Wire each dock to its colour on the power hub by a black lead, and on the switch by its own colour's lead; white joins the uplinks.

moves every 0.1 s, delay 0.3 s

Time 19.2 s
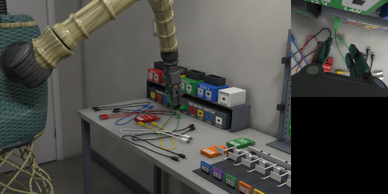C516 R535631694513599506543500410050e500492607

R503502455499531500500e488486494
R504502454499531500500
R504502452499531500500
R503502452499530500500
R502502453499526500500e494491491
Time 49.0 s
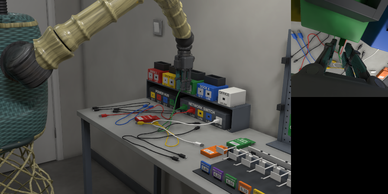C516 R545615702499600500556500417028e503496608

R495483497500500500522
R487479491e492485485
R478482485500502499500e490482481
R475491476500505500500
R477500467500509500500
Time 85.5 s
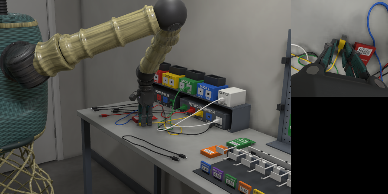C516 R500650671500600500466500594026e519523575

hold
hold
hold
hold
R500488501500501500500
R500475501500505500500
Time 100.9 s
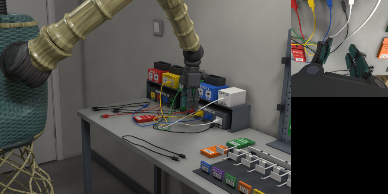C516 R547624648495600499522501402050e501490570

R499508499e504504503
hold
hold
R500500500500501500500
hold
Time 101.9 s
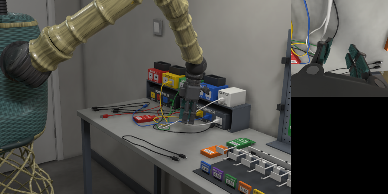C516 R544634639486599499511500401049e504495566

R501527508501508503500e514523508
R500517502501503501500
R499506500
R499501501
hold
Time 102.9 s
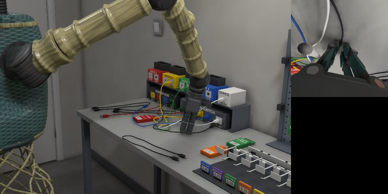C516 R545649645479598501494500400014e512506575

hold
R492498496500498500500
R483497492500495500500
R471497486500490500500
R463499482500485500500e492489487
R459500480500482500500e492489486
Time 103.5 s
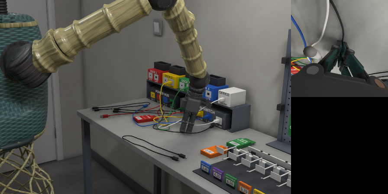C516 R544649645479598501495500400002e511505574

R459500480499481501500e492489489
R462499482499483501500e492489492
R466500484500486501500e492490493
R476500488500491500500e494492495
R484500492500495500513
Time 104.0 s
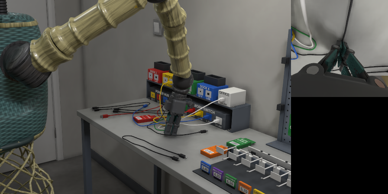C516 R525649635480598496522500402002e507499568

R493499497
R497500499
hold
hold
hold
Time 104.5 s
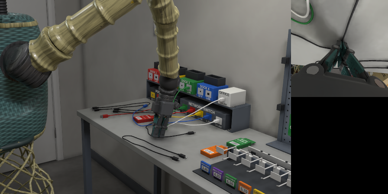C516 R514649629481598493537501407002e504495566

R500498500
R500490500500499499500
R503482501500499498528
R512478504501498497500
R524478507502496495500e493493490
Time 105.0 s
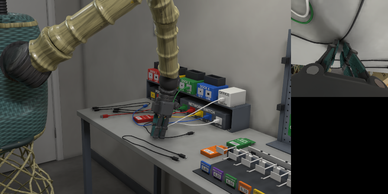C516 R514649629481598493537500407016e504495566

R541483511503495493500e498499493
R553487514504494491500e502503498
R553490514504494492500e504506500
R546492512503495493500e505507501
R534494509502496495500
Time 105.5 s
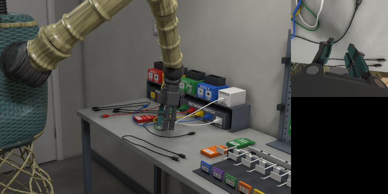C516 R524638632489599495542500409044e500491562

R522496506502498497500
R510498503
hold
R499499500500500499500
hold
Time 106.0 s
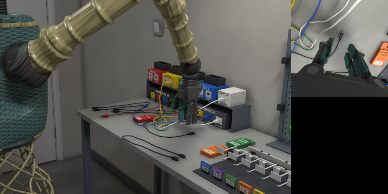C516 R546634637499600500549500413044e503494562

R500501501500500500482
R500508502500501500500
R500517503500503500500
R500528504500504500500e511511517
R499535503500505500500e513515520
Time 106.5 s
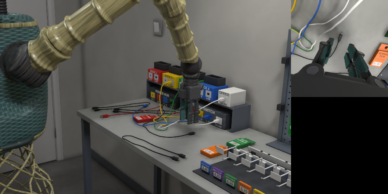C516 R547634638500600500549500413039e503494562

R499528502e510512516
R500515501e506508508
R500504501500500499500e502503502
R499501500
R499500500
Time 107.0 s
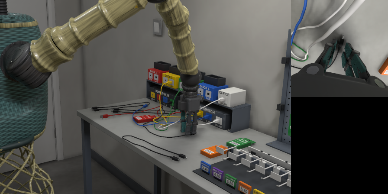C516 R547648639500600500543500410026e508500571

R500499500500500500474
hold
hold
hold
hold
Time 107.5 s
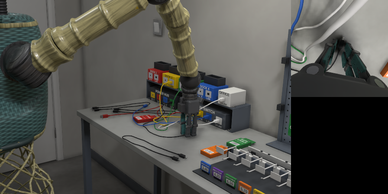C516 R547650639500600500543500410024e508501571

hold
R499487501
R499471501
R499452501500499500500e483479480
R498441502500498500500e479476476
R494442511500497500500e480476485
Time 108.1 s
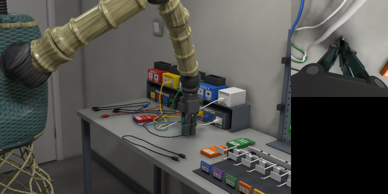C516 R547648639500600500543500410011e507500570

R489451523499497500500e484479500
R481466540499497500500e490483520
R474481552499497500500e495488536
R471491558500496500500
R472494560501496501500
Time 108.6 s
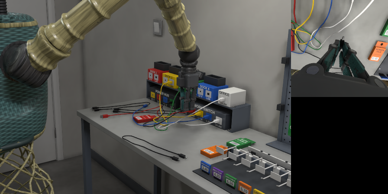C516 R544620644501600500546500411011e497487563

R474495562501496501500e499497548
R478495562501497500500e499501548
R486495561501497500500e500505545
R494496558501497500500e502510543
R509502556e507518543
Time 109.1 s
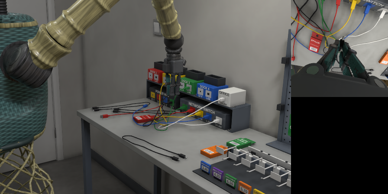C516 R530613674501600499552499415011e495482587

R523507553501499499500e511525541
R526509539
R522508522
R513504508
hold
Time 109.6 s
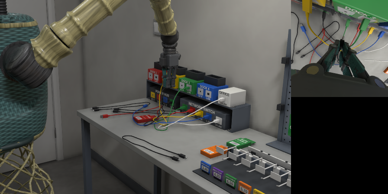C516 R530613706501600499556499417011e497490611

hold
hold
hold
hold
R501500499
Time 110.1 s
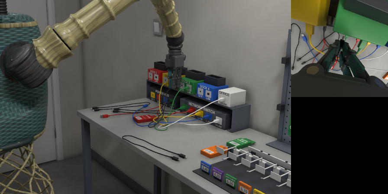C516 R536615712501600500556500417011e499494616

hold
hold
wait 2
R501499502
R502499503500499501500
R503499503
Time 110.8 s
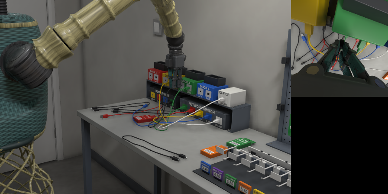C516 R536615712501600500556500417011e499494616

R504499503
R504499503
R503499503
R504499503
R505500504
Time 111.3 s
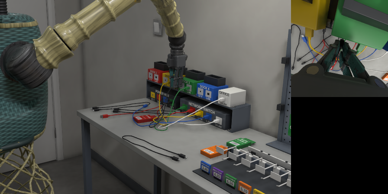C516 R538615713500600500557500418011e500496617

R506500504
R507500505
R508500506
R507500505
hold
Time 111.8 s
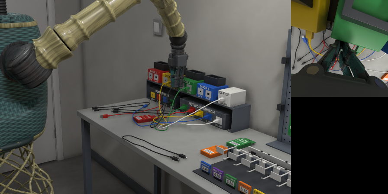C516 R539615714500600500557500418011e500497618

hold
R503501502
R500501500501500498517
hold
hold
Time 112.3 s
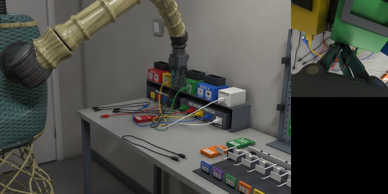C516 R539615714499600499557500418011e500498619

hold
R499497499
R497489498
R492480495500500500522e496489488
R480479488500499500500
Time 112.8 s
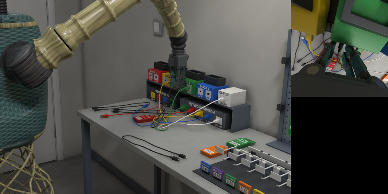C516 R540615714501600500557500418028e500496618

R470486482500497500500
R463497485500494500500
R460508496500492501500e494491496
R459522516500488501500e499504516
R461531533499484501500e501515535
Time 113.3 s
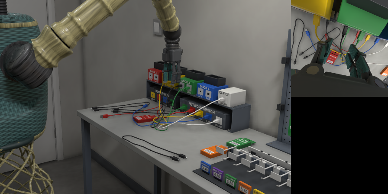C516 R530607708501600501559500419050e496489612

R463536543499482500500e502523545
R465536547500482500500
R469533543500484501500
R473530538500488501500
R480522529501492500500e498519528
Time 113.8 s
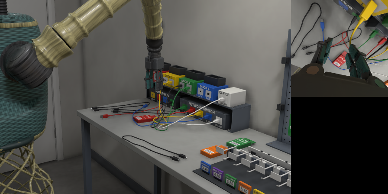C516 R509622722501600500578499438050e495492623

R487514518501495500500
R495505508
R499501502
hold
hold
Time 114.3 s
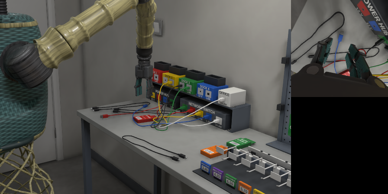C516 R498634737500600500588500453050e493503642

R500508500500500500476
R500517500
R499529500
R499535500e505519512
R500529499
R501516499
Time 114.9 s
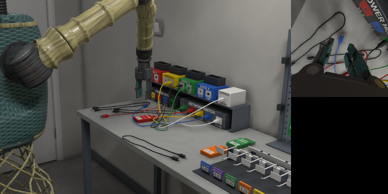C516 R498638738500600500588500453032e493505644

R500505500
hold
hold
R500500500500500500474
hold
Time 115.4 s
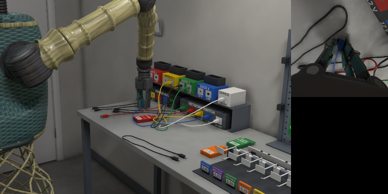C516 R498649737500600500588500452026e495512648

hold
hold
hold
hold
hold
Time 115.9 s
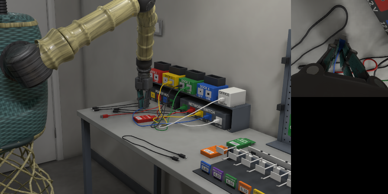C516 R498650738500600500588500453014e495512648

hold
R499500501
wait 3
R500488500
R500474500
R499456499500502500500e495476483
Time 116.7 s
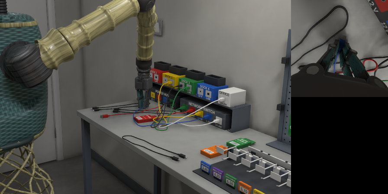C516 R498650738500600500588500452014e495512648

R499446496500503500500e494471478
R498445486500504500500e493465471
R496452474500505500500e493464466
R493465458500506500500e494465459
R493477446499507500500e494468455
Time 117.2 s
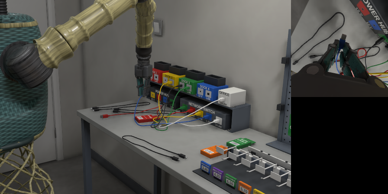C516 R497630736500600500587500450014e493502642

R498485440499507501500
R505489438499508501500
R513492439499508501500e501483449
R520494440499508500500e503489448
R527496443499508500500e504494449
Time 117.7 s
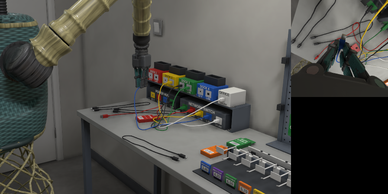C516 R495615711501600501580500440014e489484619

R533497446499508500500e504497452
R540498452499508500500e506502456
R547498459499508500500e507506462
R554499468499507499500e510511471
R559499476499507499500e512514479
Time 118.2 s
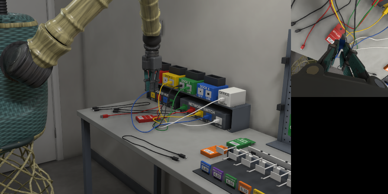C516 R509612680500600501570501429014e491478591

R561499485499507499500e514517489
R562501492500506499500
R562506502500504499500
R558510511500503499500
R543511514499502499500e517522521
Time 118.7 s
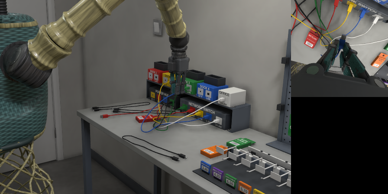C516 R539611667500600501560500420014e497485576

R525508513
R511504507
hold
hold
hold
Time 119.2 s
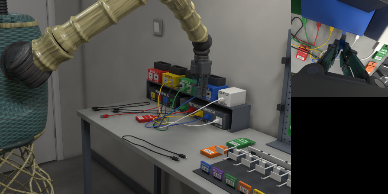C516 R562615671500600500557500418014e506496584

hold
R502500501
R503499502
R504500503
R504500503
R504499504
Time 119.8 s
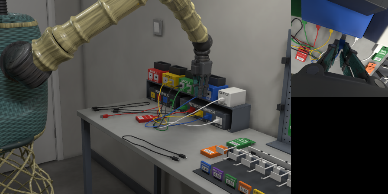C516 R563615672501600500557500418014e506497585

R505499504
R506500505
R505500504
R506500505
R507500506501500499500
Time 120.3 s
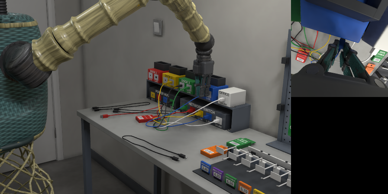C516 R565615673500600500557500418014e507498586

R508500506
R508500506
hold
hold
R504500503
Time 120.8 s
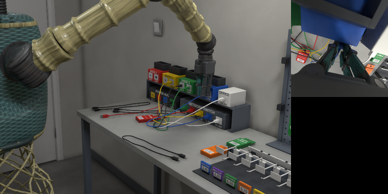C516 R566615674499600500556500417014e508499588

R501500501501500498514
R500500501
hold
hold
R499497500
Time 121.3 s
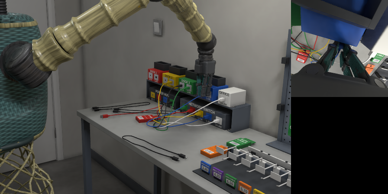C516 R567615674499600500556500417018e508499588

R497490498
R493482495500500500522e494491487
R483480489500501500500
R473484481500503500500
R465494469500509500500
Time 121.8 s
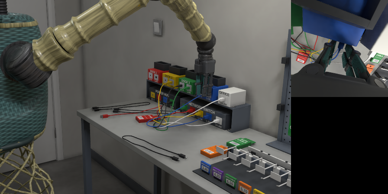C516 R566614674500600500556500417028e507498587

R462502457500515501500e481478466
R467510448499520502500e482483463
R474516443499524502500e483486465
R479519441499527502500e484488469
R481519440499529503500
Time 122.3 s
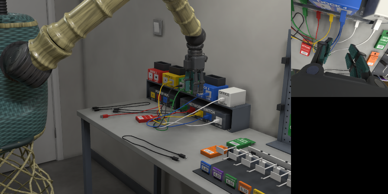C516 R552608661501600501546500411050e498487573

R481519440499530503500
R482519440500530502500e483490476
R482519440500529502500e483492475
R482519440499528502500e484493477
R482519440499527502500
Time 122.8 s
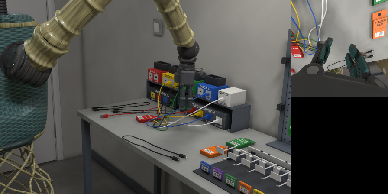C516 R540618629497600501497501400050e489480556

R483519441500525502500
R484517446500520501500
R485515452499516501500e489499483
R490511464499510501500e492500487
R494507477499505500500e496500493
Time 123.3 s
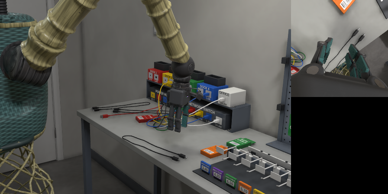C516 R531629596495600504448501415050e481477542

R497503489499502500500e499499498
R499500498499501500500e500499501
Re501500503
hold
R500501500500500500476
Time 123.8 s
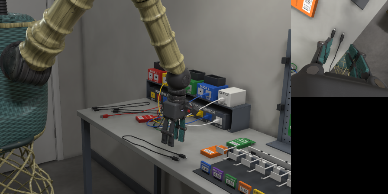C516 R526634579495600505434501425050e477477535

R499507500
R498516500
R498528500
R498535501500501500500
R498529500e521515513
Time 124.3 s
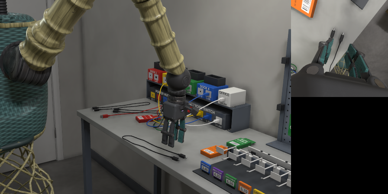C516 R526635579495600505434500425036e478477536

R499515500e511509506
R499504500e504503502
R499500501e501500501
Re500500501
R500500500500500500474
